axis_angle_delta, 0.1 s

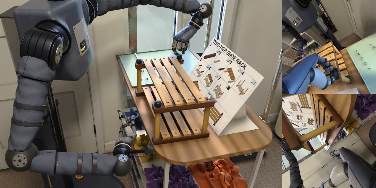R 291 -99 128, -30 77 56, 24 63 -74, 96, tips 15 -12 123, 21 106 124, 4 106 125, -13 107 122, -28 104 102. L 493 321 218, 0 0 -100, 84 54 0, 17, tips 15 -31 125, 24 -63 125, 6 -63 125, -10 -41 66, -21 -39 60. Base. Camera 461 -967 806, -11 83 -55, 99 12 -1

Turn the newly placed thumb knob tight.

right position: 0.0 0.0 0.0; thumb: 0.0 0.0 0.0; index: 0.0 0.0 0.0; middle: 0.0 0.0 0.0; ring: 0.0 0.0 0.0; little: 0.0 0.0 0.0
left position: -0.2 0.1 0.0; rotation: 0.00 0.00 1.00 27.0; gripper: 1.7; thumb: 0.0 0.0 0.0; index: 0.0 0.0 0.1; middle: 0.0 0.0 0.0; ring: 0.0 0.0 0.0; little: 0.0 0.0 0.0
base: 0.0 0.0 0.0
